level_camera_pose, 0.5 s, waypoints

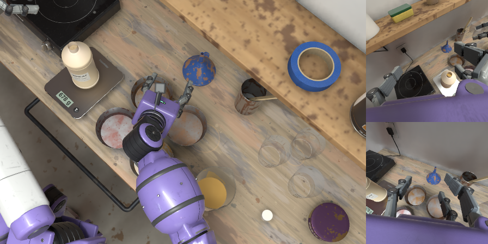R 6 995 428, 22 58 78, 91 17 -39, 80. L -324 837 635, 78 53 32, 38 0 -92, 128. Camera 2148, 4 95 31, 100 -4 0
R502749357522558578591517461080 L419709409578553532538500408128

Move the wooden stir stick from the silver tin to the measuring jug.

R532751350545552573570529435056
